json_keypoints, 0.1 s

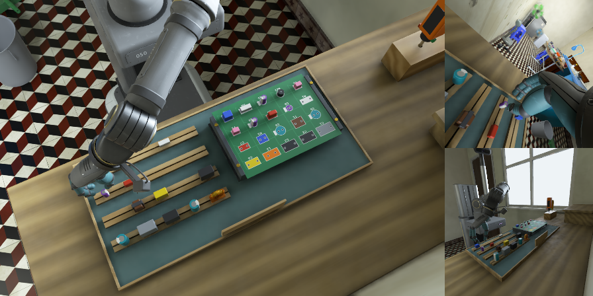R 482 -238 79, 0 0 -100, -18 -98 0, 18, tips 13 24 104, 20 54 106, 6 54 105. Base. Camera 778 -122 796, -34 17 -92, 44 90 1
{"arm": {"points": [482.6, -238.8, 199.0, 485.5, -219.7, 79.1, 478.6, -257.1, 79.0], "thumb": [13.0, 23.7, 104.4], "index": [19.9, 54.5, 105.6], "middle": [5.7, 54.1, 105.1]}, "base": [0.0, 0.0, 0.000]}

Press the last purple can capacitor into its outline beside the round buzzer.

{"arm": {"points": [481.4, -238.6, 189.8, 485.1, -219.5, 69.9, 476.7, -256.9, 69.8], "thumb": [13.1, 23.5, 104.5], "index": [19.7, 54.8, 106.1], "middle": [5.7, 54.3, 105.2]}, "base": [0.0, -0.1, 0.000]}
